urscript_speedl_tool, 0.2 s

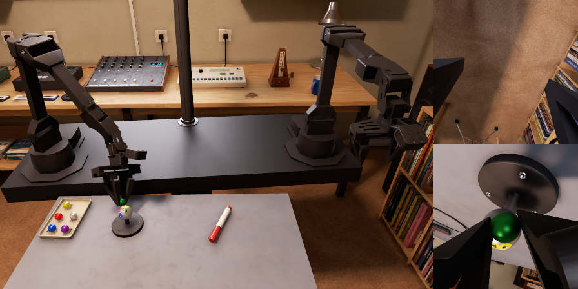R -277 618 651, 20 73 -66, 53 49 70, 21. L 393 449 616, 6 100 -1, 99 -6 8, 66. Camera 682, 0 54 84, 100 1 0

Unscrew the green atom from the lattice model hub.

speedl(in_tool([0.002, 0.001, -0.001, -0.01, 0.01, -1.37]), a=5) # right
rq_move(191) # right
speedl(in_tool([0.000, 0.000, 0.000, 0.00, 0.00, 0.00]), a=5) # left
rq_move(0) # left
